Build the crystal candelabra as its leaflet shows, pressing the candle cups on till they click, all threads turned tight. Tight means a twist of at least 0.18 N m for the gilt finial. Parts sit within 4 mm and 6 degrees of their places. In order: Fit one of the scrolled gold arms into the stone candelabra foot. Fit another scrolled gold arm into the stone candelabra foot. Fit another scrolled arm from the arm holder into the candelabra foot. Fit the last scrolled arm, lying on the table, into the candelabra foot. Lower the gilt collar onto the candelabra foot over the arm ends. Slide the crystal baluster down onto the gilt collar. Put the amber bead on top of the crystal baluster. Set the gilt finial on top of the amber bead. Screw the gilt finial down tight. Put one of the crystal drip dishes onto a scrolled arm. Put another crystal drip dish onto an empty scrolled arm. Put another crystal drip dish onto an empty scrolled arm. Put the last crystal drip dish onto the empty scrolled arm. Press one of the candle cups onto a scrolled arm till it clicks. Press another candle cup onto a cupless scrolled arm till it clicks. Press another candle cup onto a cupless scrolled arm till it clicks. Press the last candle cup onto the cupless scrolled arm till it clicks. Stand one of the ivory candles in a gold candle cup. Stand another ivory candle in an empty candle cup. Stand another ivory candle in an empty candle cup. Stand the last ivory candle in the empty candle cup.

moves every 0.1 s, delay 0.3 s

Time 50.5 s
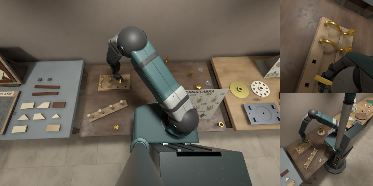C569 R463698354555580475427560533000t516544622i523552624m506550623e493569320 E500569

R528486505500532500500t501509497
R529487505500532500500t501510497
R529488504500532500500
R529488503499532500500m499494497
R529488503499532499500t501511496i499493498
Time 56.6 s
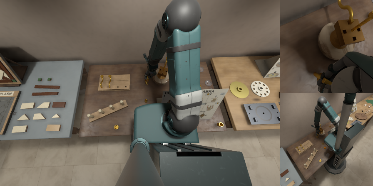C569 R511693357442580486578560519000t516544622i524551624m506548624e528552324 E500569

hold
R500502498500498500500
R501504496500496500500
R501505495500495500500
R501504495500496500500
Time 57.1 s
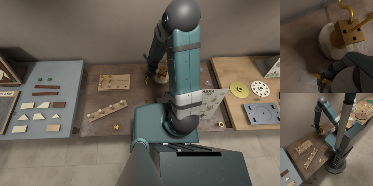C569 R511693358441580486578560519000t516544622i524551624m506548624e528552324 E500569

R501504495500496500500
R500505495500496500500
R497505494500496500500
R492504493500496500500
R488504491500497500500
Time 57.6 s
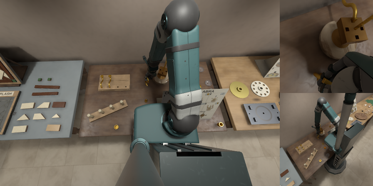C569 R512696355443580482576560524000t516544622i524551624m506548624e527553325 E500569

R485505491500498500500
R484506491500498500500i498494498
R484507491500497500500
R484508491
R485508491500498500500i498493497
